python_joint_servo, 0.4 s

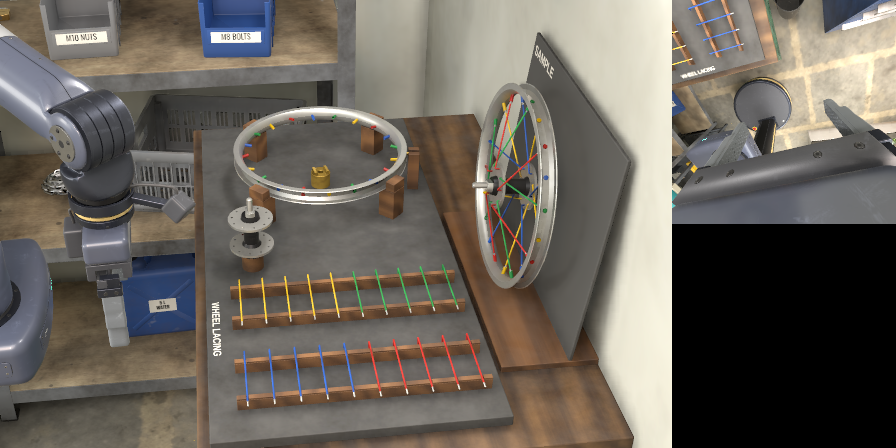R joints 52 17 82 0 81 -52, 310 -323 308, 0 0 -100, 0 -100 0, 110. Torso joints 542. Base. Camera 392 -1274 1036, 15 82 -56, 98 -18 0
arm.servo_j([0.906, 0.301, 1.427, 0.001, 1.414, -0.905])
arm.gripper.move(0.110)
torso.move(0.542)
base.move(0.000, 0.000, 0.000)

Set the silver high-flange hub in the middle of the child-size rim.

arm.servo_j([0.905, 0.302, 1.426, 0.000, 1.413, -0.905])
base.move(0.036, 0.091, -0.003)
